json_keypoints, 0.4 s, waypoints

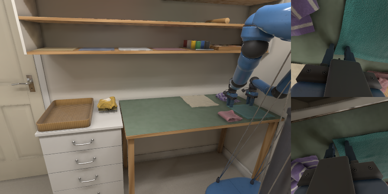R 536 -339 14, -4 0 -100, -100 0 4, 31. L 539 -126 15, -3 0 -100, -100 1 3, 33. Base. Camera -653 939 620, 91 -20 -36, -21 -98 2
{"right": {"points": [541.5, -339.2, 134.2, 561.7, -339.1, 13.2, 510.9, -339.2, 15.4]}, "left": {"points": [543.5, -125.1, 134.6, 513.2, -125.2, 15.6, 565.8, -125.9, 13.8]}, "base": [0.0, 0.0, 0.000]}

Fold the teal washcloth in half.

{"right": {"points": [539.9, -339.2, 130.9, 559.9, -339.2, 10.2, 512.1, -339.2, 11.8]}, "left": {"points": [543.3, -125.1, 131.8, 514.9, -125.3, 12.8, 562.4, -125.9, 11.0]}, "base": [0.0, 0.2, 0.000]}
